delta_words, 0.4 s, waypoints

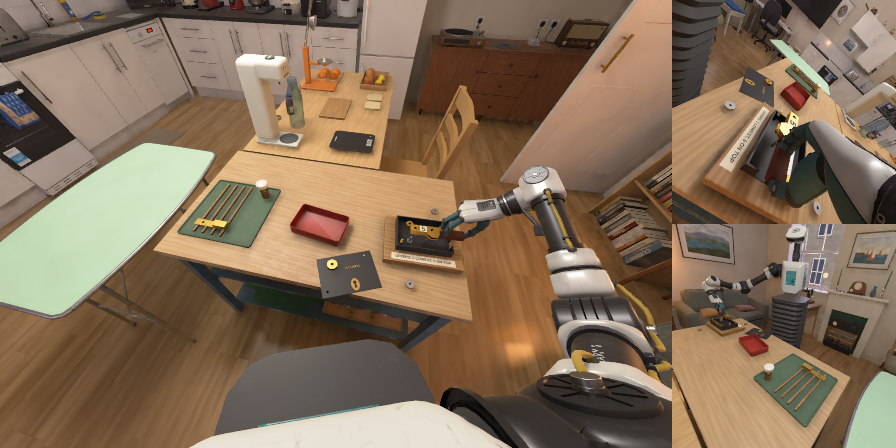R 375 559 405, -12 99 3, -98 -12 17, 44, tips 15 19 124, 24 78 126, 6 78 126, -10 42 56, -22 42 51. Base. Head -8 49. Camera 1425, 0 78 62, 100 0 0

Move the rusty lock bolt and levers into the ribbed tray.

R left 1 up 22 tipleft 1 close 15t503536488i498479495m499480494r500500501l501500500
